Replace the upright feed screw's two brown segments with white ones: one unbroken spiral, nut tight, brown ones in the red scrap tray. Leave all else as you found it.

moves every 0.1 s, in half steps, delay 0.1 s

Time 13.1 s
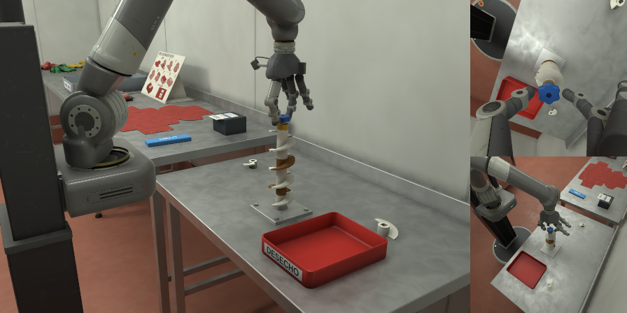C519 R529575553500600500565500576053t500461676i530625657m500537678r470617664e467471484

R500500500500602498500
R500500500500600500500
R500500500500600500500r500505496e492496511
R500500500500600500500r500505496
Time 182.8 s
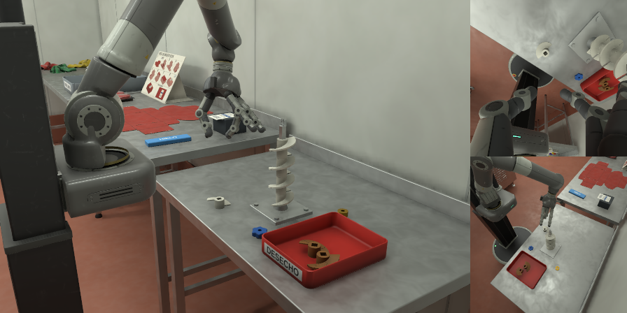C519 R482590563494594467593494464044t500466676i530624657m500532678r470622659e469476502

R483532503494466501500e512516523
R485532503494466501500e514518525
R487534504494464501500e509516526
R489536502494464499500e505514527
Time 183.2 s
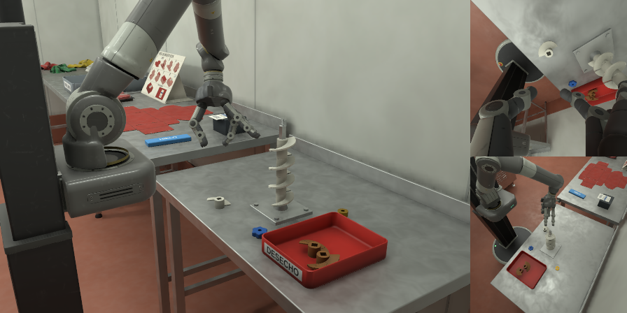C519 R479597564503592461599494492044t500466676i530624657m500532678r470622659e472479508

R492536501494466499500e505516527
R494538501494466499500
R496540501494466497500
R496540499494464497500
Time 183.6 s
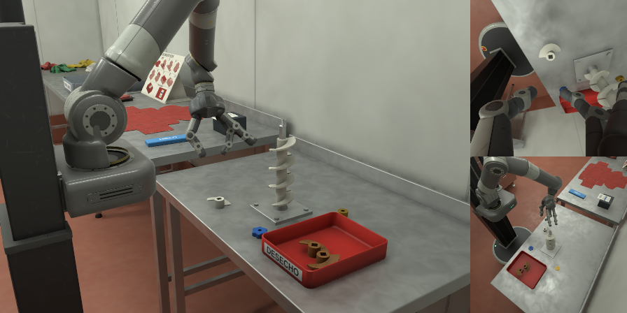C519 R477606564514590459598494520044t500466676i530624657m500532678r470622659e473483514

R496540499494464497500
R498542500494466497500
R498542500495466495500
R498542500495464495500e501520529
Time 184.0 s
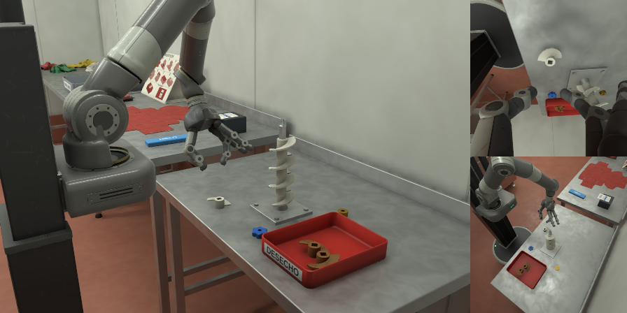C519 R477615564527588460589493546044t500466676i530624657m500532678r470622659e473487521

R496542497495464495500
R498542498495464495500
R498540500497466495500
R496540499497466495500
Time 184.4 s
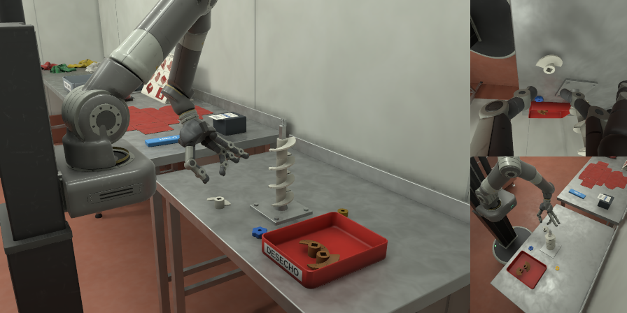C519 R477625564541585466572493569044t500466676i530624657m500532678r470622659e472491528

R496540497497466495500
R498532498499472496500
R500522498499482496500
R500510500498490498500
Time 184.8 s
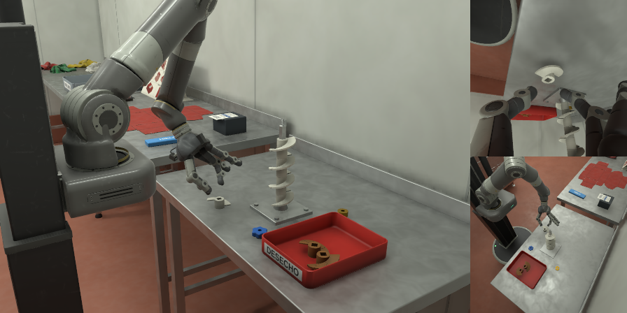C519 R476633564551582475553493584044t500466676i530624657m500532678r470622659e471494534

hold
hold
R500500498
hold
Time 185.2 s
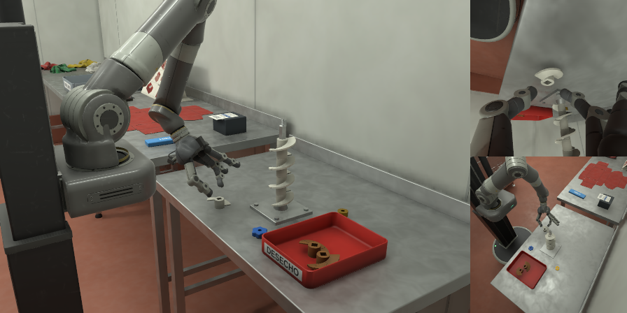C519 R476634564553582477549493587044t500466676i530624657m500532678r470622659e470495536

R502504498
R505512497
R509526496
R513538494502498500500e520530512
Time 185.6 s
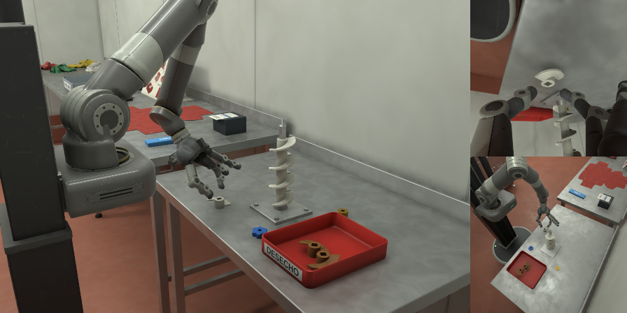C519 R477637563553582477549493587044t500466676i530624657m500532678r470622659e471496536

R514540492
R510530492
R505516497
hold
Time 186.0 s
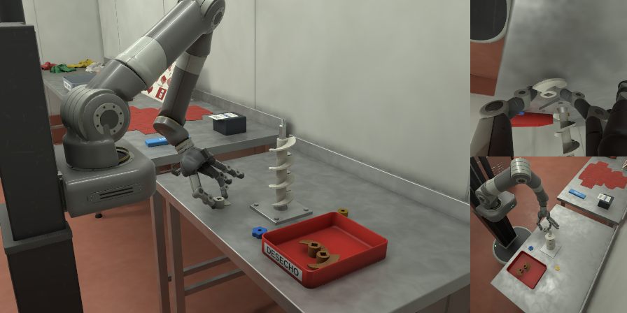C519 R480644562553582478549492587044t500466676i530624657m500532678r470622659e474502539

hold
hold
Rt500509500m500492500r500503498
Rt500512500m500488500
Rt500512500m500488500
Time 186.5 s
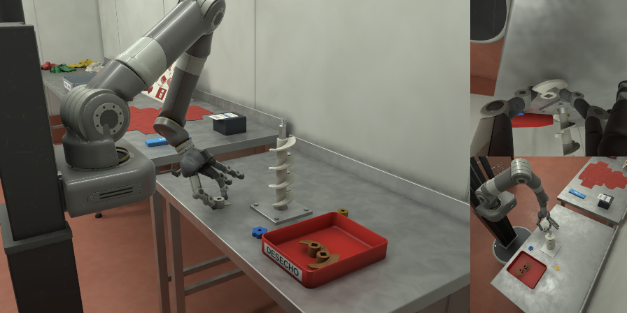C519 R480644562553582478549492587038t500469676i530624657m500529678r470623658e475502539

Rt500505500m500496500
Rt500505498i500497502m500491497r500498502
Rt500510496i500493506m500482493r500493506
Rt500514494i500493506m500476490
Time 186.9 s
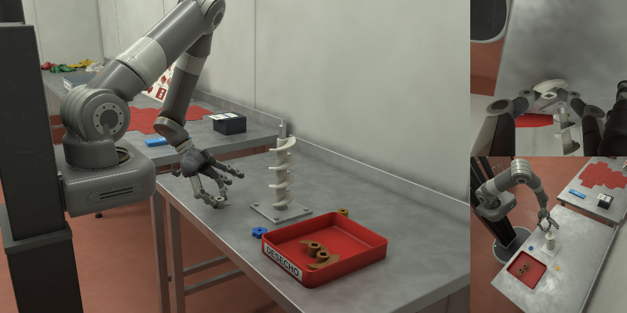C519 R480644562553582478549492587028t500474676i530623658m500525679r470624658e474502539

Ri500492506m500478491r500492506
R500494500t500516494i500492506m500476491r500492506
R500486500i500492506r500492506
R502468498i500492505r500492505
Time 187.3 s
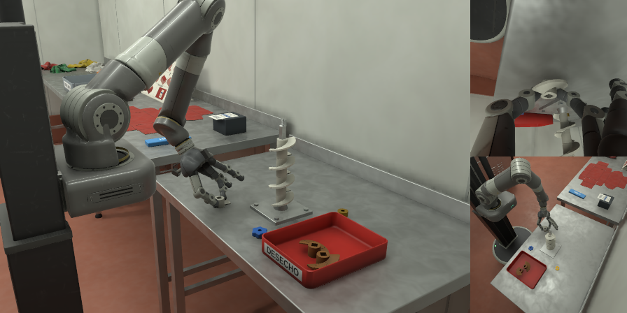C519 R480643562553582478548492587026t500475676i530613666m500523678r470614665e474502538

R504448499i500492505r500492505
R511430498500498500500i500492505r500492505
R519420495i500492505r500492505
R527416495498496500500i500492504r500492505e479438435
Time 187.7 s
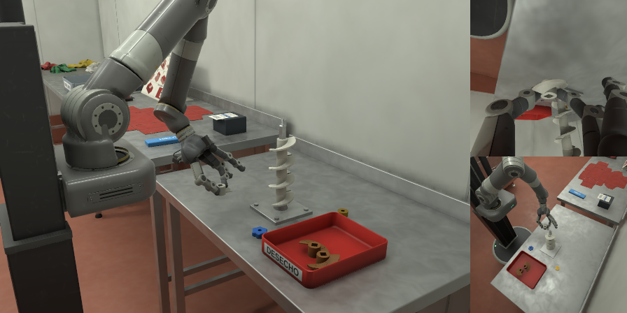C519 R482631562553582479548492588026t500475676i530604672m500523678r470605672e471493532

R540416493498494500500e478440431
R547416490500494500500e471440427
R547416490500494500500i500497501r500499500
R547414490500494500500
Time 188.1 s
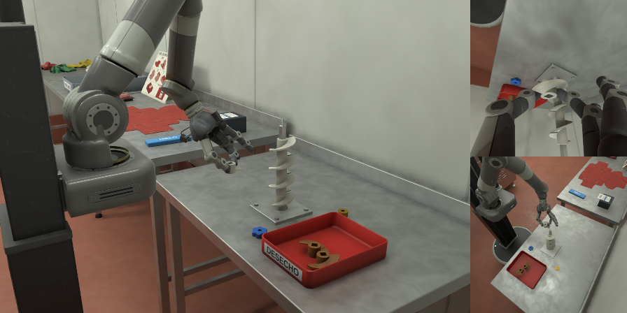C519 R491612560554582481544492590026t500475676i530597675m500523678r470598676e466478516

R548414493500494500500
R549414491498492500500r500498500
R550414491498492498500
R548414493500494498500r500497501
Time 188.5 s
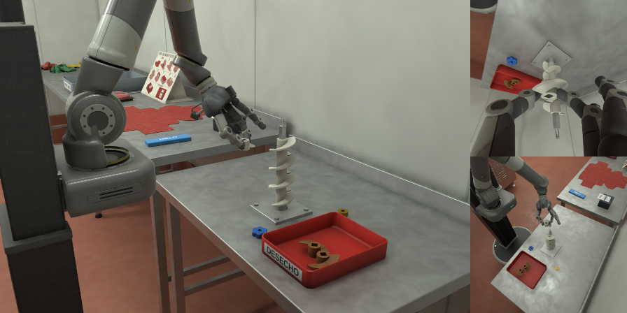C519 R501593558555582484538493592026t500475676i530595676m500523678r470596676e454467501

R549414491500494500500
R553420489500494500500
R561426487500494500500
R567444488500492500500
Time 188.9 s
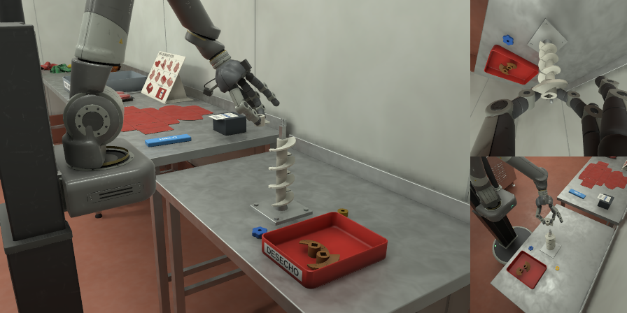C519 R513574556556582487533492594026t500475676i530595676m500523678r470594676e441462492

R567466488500494500500
R557482488500496498500
R538494493
R519498495498498498500
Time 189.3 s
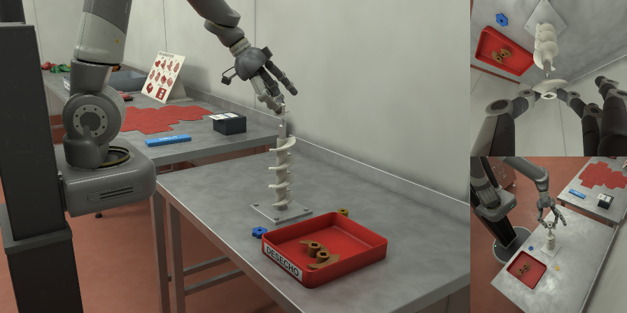C519 R526567554556582489529492595026t500475676i530595676m500523678r470594676e440461489

hold
hold
hold
hold
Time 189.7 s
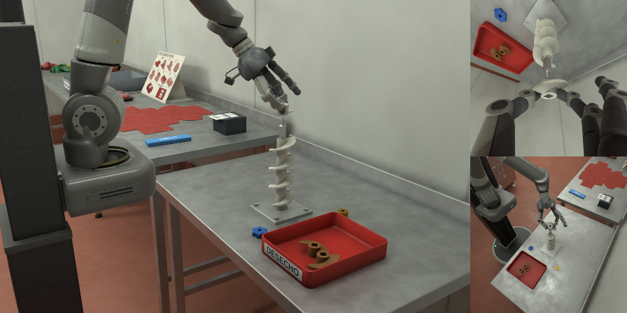C519 R528567553557582489529493596026t500475676i530595676m500523678r470594676e441461489

R500510500500502502500
R500520500500504502500e525508498
R500530500
R500536498
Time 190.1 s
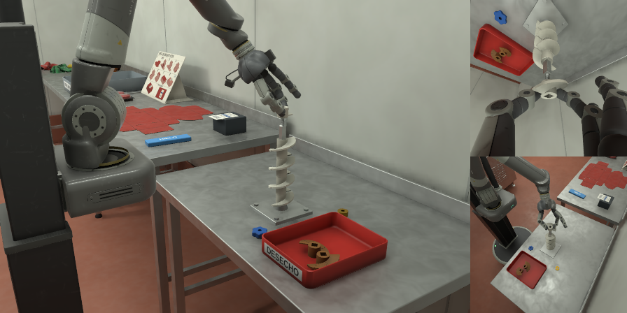C519 R528570553556582488530493595026t500475676i530595676m500523678r470594676e444462489

R498538500
R500540500
R500542500
R500542500
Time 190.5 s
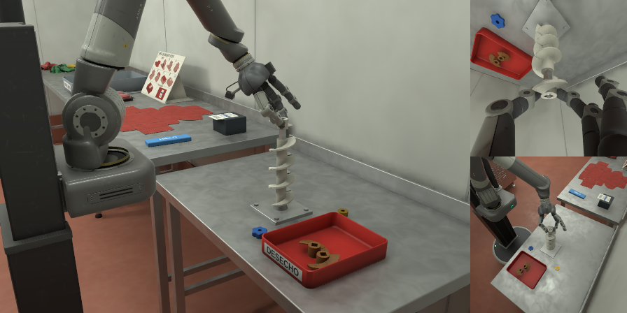C519 R528579553556582488531493595026t500475676i530595676m500523678r470594676e450464491

R500532500
R500520500
R498508500
hold
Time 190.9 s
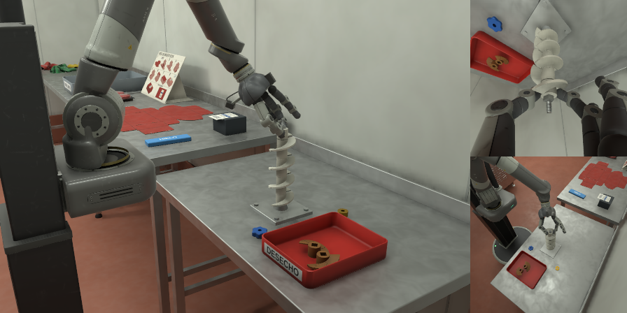C519 R528585553556582488530493595026t500475676i530595676m500523678r470594676e455466493

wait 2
Rt500508497m500488496
Rt500501500m500499500
Rt500498500m500501500
Rt500497500m500502500
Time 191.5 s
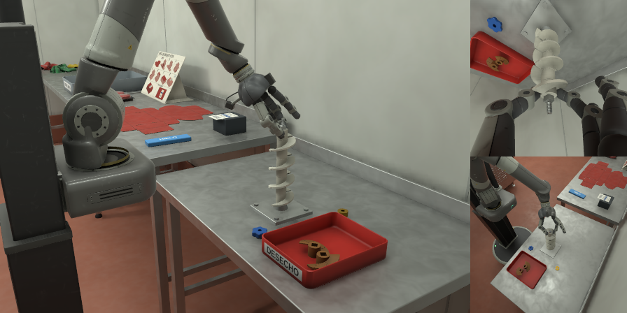C519 R528585553556582488530493595028t500474676i530595676m500525678r470594676e455466493

Rt500496500m500503500
Rt500493500i500508496m500507500r500509496
Ri500517491r500517491
Ri500517490r500517491
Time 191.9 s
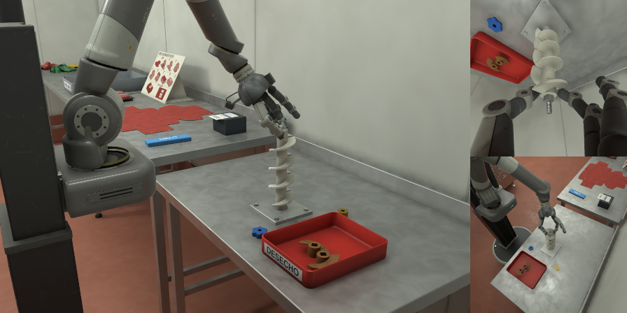C519 R528585553556582488530493595038t500468676i530599674m500529678r470599675e455466493

Ri500516489r500516489
Ri500514489r500515489
R498494502r500512491
R491486502
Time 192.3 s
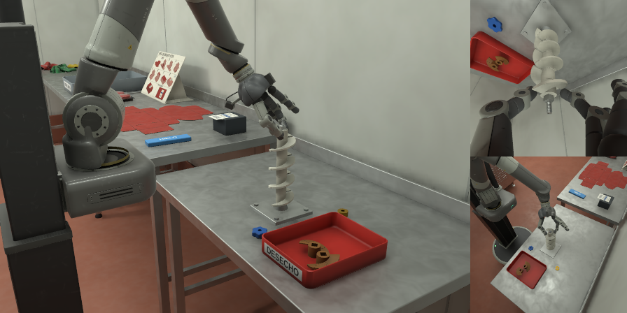C519 R528585553556582488530493595044t500465676i530619661m500532678r470620661e455466493

R481470505500500502500i500504497r500503498
R472454509
R480452509502498502500
R501460504501496504500
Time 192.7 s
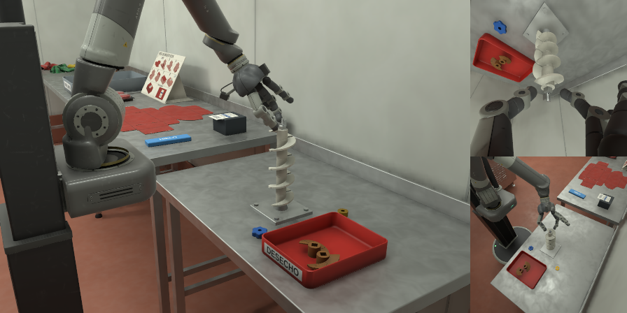C519 R523578555555583489530493595044t500465676i530624657m500532678r470624658e449464492

R531480496502494509500
R559502489502492513500
R583518483503488515500e562518481
R597526481503486515500e580528474
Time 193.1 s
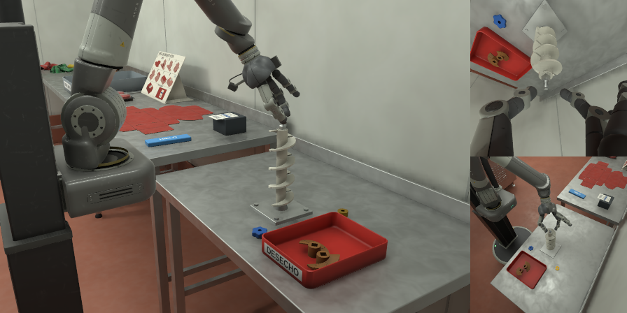C519 R532575554549587493525494597044t500465676i530624657m500532678r470624657e448464489

R602530478503486517500
R602534478503486517500
R597544479505484517500
R591556480503482519500
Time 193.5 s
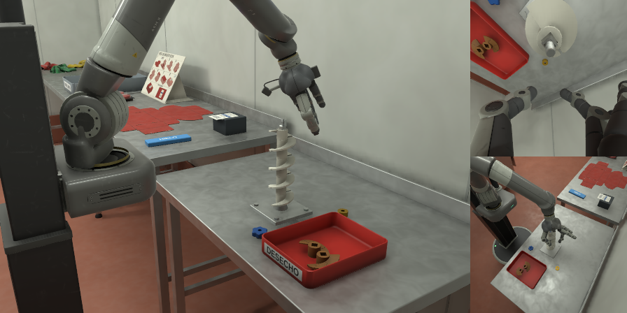C519 R554582549538593499515495599044t500465676i530624657m500532678r470624657e468472483

R583568481503482519500
R570580486502484521500
R553590489500484520500
R538600493499482518500e574588495
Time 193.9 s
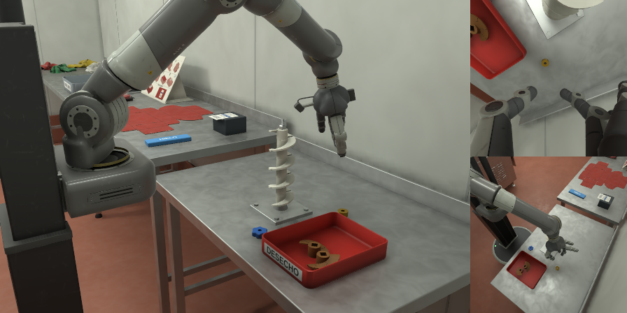C519 R571599546521598504503495600044t500465676i530624657m500532678r470624657e489489479

R525604495499484516500e563588499
R513606496499486516500e552584506
R504600499499486514500
R502586500498488512500
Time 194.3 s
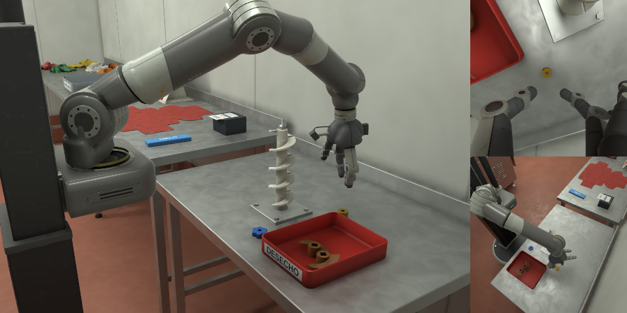C519 R575622545506600505491496599044t500465676i530624657m500532678r470624657e504509480

R502566500498492510500
R500544500499494506500
R500522500
R500506500500500500500
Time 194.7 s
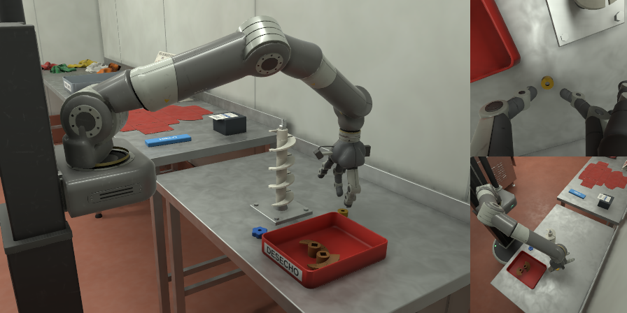C519 R575636545499600504485496599044t500465676i530624657m500532678r470624657e510521483

hold
hold
R498510500
R498520500
R500536502
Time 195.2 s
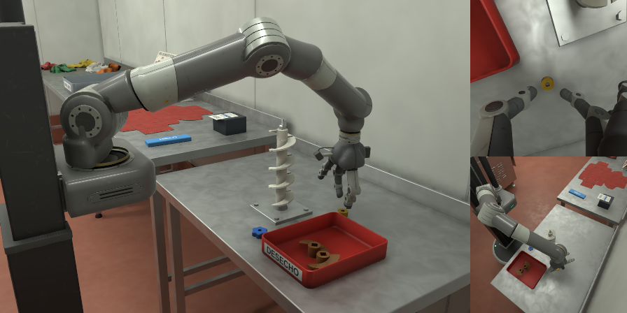C519 R575637545499600504485496599044t500465676i530624657m500532678r470624657e510522483

R500544500
R500538500
R500524500
R500512500
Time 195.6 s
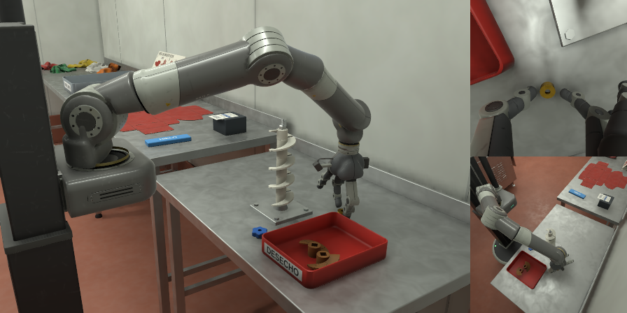C519 R575645545499600504485496599044t500465676i530624657m500532678r470624657e512527485

hold
hold
Rt500508500m500491500
Rt500512500m500488500
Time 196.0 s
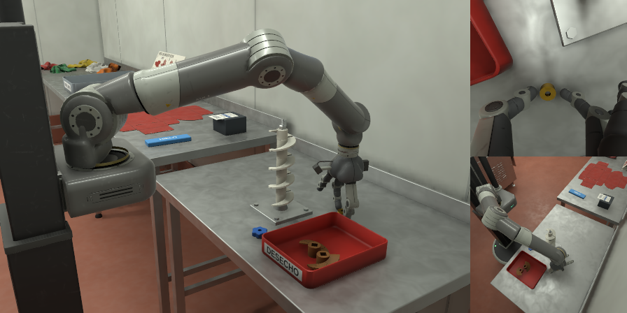C519 R575646545499600504485496599044t500466676i530624657m500532678r470624657e512528485

Rt500512500m500488500
Rt500512500m500489500
Rt500502499i500499501m500495498r500499501
Rt500507497i500494505m500486494r500494505
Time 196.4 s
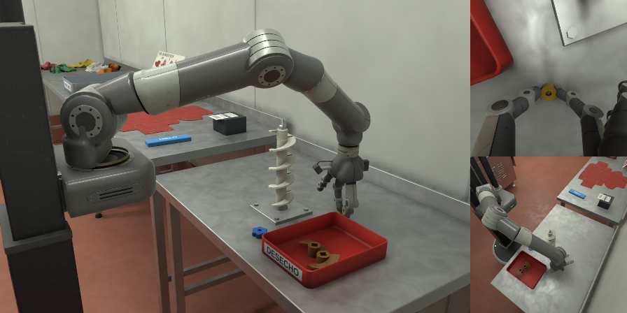C519 R575646545500600503485496599026t500474677i530624657m500523680r470624657e512528485

Rt500512494i500493506m500477489r500493506
Rt500514494i500492506m500477490r500492506
R500496500t500516494i500492506m500477491r500492506
R500484502i500492506r500492506
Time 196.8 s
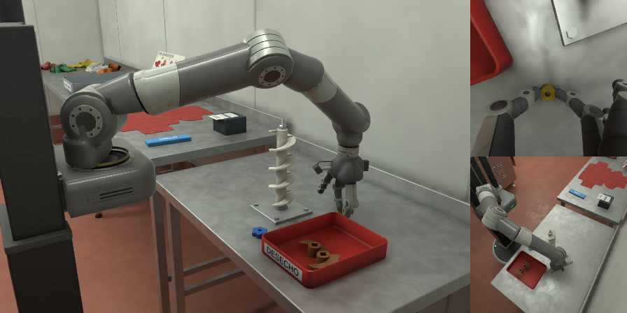C519 R575646545499600504485496599024t500474675i530617663m500521677r470617663e512528485

R498464502i500492505r500492505
R495442503500498500500i500492505r500492505e490470488
R491426506500494500500i500492505r500492505
R482418511500490500500i500492505r500492505
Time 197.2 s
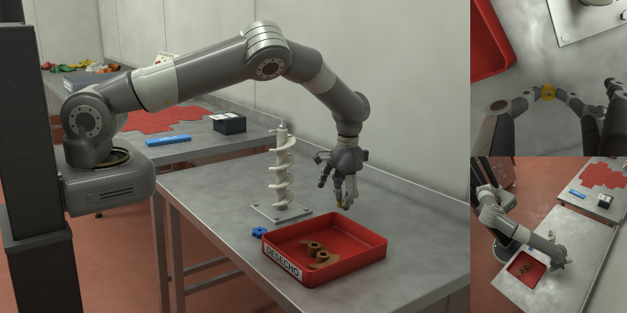C519 R574637546500600504484496599024t500474675i530607669m500521677r470607670e511523484

R470412519500486502500i500492505r500492505
R463410526500482502500i500492504r500492504
R458412529500480502500
R456412529500478500500
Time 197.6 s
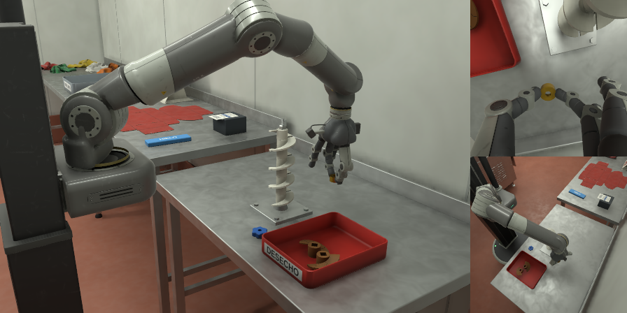C519 R567617550499600504472496596024t500474675i530598675m500521677r470598675e505511483

R456412529500478500500i500497501r500497501e472452499
R456412529500478502500
R456412529500478502500
R456412530500478502500
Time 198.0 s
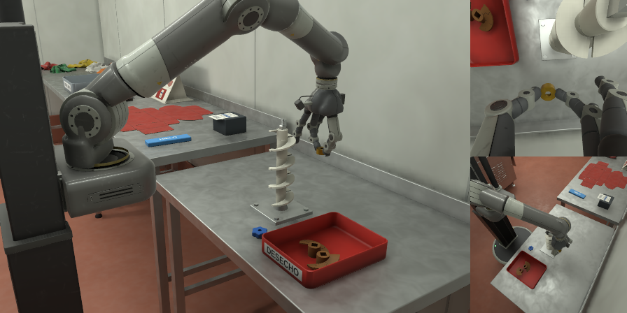C519 R558598556499600504456496590024t500474675i530594676m500521677r470594676e498499482

R452412528500478502500
R451414522498478502500
R444420508498476500500e461458491
R430432491500474500500
